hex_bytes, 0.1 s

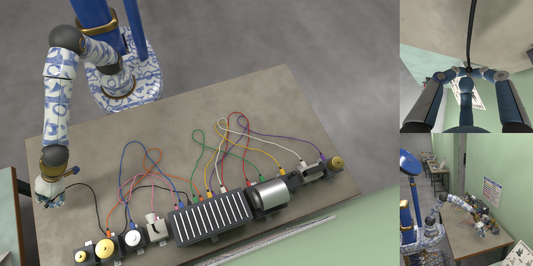R -498 993 169, -39 83 -40, 34 -27 -90, 14, tips 0 -8 146, 11 12 142, 18 -10 95. Base. Camera 1086, 2 92 40, 100 -2 0

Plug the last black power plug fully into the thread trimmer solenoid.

82383C80479583A746FF3800800800800800800800800800800800800
